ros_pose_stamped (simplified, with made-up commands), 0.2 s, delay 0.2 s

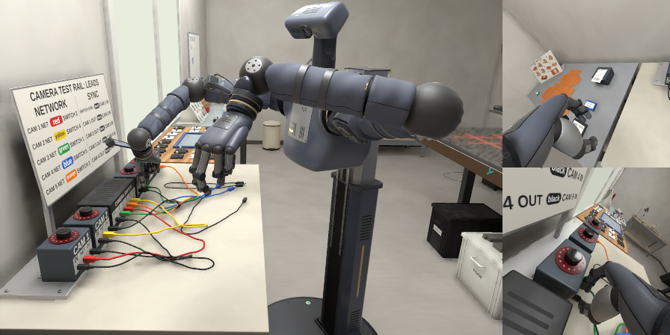R 574 -310 75, 6 -7 -100, -36 -93 5, 18, tips 12 30 123, 23 63 125, 10 63 125, -10 42 57, -22 41 52. L 495 362 301, 5 -6 -100, -82 -58 0, 33, tips 15 -22 124, 23 -71 125, 6 -71 125, -10 -40 66, -22 -39 59. Base. Camera 662 995 544, -34 -89 -31, -93 36 1
right_pose: {position: {x: 0.5736, y: -0.3099, z: 0.0749}, orientation: {x: 0.982, y: -0.182, z: 0.035, w: 0.030}}
right_gripper: {position: 0.0182}
right_thumb: {thumb_x: 0.0118, thumb_y: 0.0301, thumb_z: 0.1233}
right_index: {index_x: 0.0232, index_y: 0.0633, index_z: 0.1248}
right_middle: {middle_x: 0.0100, middle_y: 0.0635, middle_z: 0.1247}
right_ring: {ring_x: -0.0099, ring_y: 0.0424, ring_z: 0.0571}
right_little: {little_x: -0.0219, little_y: 0.0410, little_z: 0.0515}
left_pose: {position: {x: 0.4949, y: 0.3618, z: 0.3006}, orientation: {x: 0.887, y: -0.459, z: 0.035, w: 0.016}}
left_gripper: {position: 0.0335}
left_thumb: {thumb_x: 0.0149, thumb_y: -0.0224, thumb_z: 0.1242}
left_index: {index_x: 0.0233, index_y: -0.0708, index_z: 0.1250}
left_middle: {middle_x: 0.0061, middle_y: -0.0710, middle_z: 0.1254}
left_ring: {ring_x: -0.0098, ring_y: -0.0400, ring_z: 0.0660}
left_little: {little_x: -0.0215, little_y: -0.0395, little_z: 0.0593}
base: {forward: 0.0000, left: 0.0000, turn_left: 0.000}

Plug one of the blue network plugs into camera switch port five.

right_pose: {position: {x: 0.5389, y: -0.2959, z: 0.1203}, orientation: {x: 0.983, y: -0.182, z: 0.034, w: 0.011}}
right_gripper: {position: 0.0231}
right_thumb: {thumb_x: 0.0141, thumb_y: 0.0273, thumb_z: 0.1238}
right_index: {index_x: 0.0231, index_y: 0.0657, index_z: 0.1250}
right_middle: {middle_x: 0.0064, middle_y: 0.0661, middle_z: 0.1258}
right_ring: {ring_x: -0.0099, ring_y: 0.0404, ring_z: 0.0646}
right_little: {little_x: -0.0209, little_y: 0.0394, little_z: 0.0562}
left_pose: {position: {x: 0.4951, y: 0.3613, z: 0.3006}, orientation: {x: 0.887, y: -0.459, z: 0.034, w: 0.015}}
left_thumb: {thumb_x: 0.0151, thumb_y: -0.0225, thumb_z: 0.1248}
left_index: {index_x: 0.0235, index_y: -0.0702, index_z: 0.1252}
left_middle: {middle_x: 0.0065, middle_y: -0.0709, middle_z: 0.1252}
left_ring: {ring_x: -0.0099, ring_y: -0.0401, ring_z: 0.0656}
left_little: {little_x: -0.0210, little_y: -0.0396, little_z: 0.0584}
base: {forward: -0.0002, left: 0.0000, turn_left: -0.001}
